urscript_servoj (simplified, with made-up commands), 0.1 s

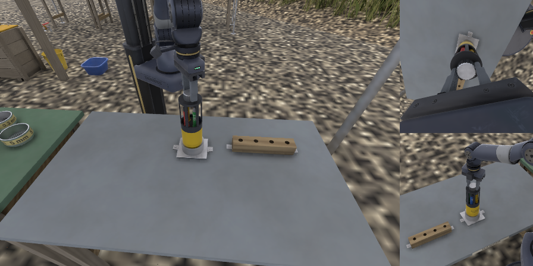R joints 38 33 79 0 68 78, 431 -294 261, 0 0 -100, -90 44 0, 42. Torso joints 499. Base. Camera 767 -693 582, -44 58 -69, 80 59 -1
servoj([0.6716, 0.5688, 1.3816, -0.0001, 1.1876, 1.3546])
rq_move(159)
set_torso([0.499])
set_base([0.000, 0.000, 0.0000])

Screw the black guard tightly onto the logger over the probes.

servoj([0.6718, 0.5669, 1.3865, -0.0013, 1.1858, 1.7910])
rq_move(173)
set_base([0.000, 0.000, -0.0004])
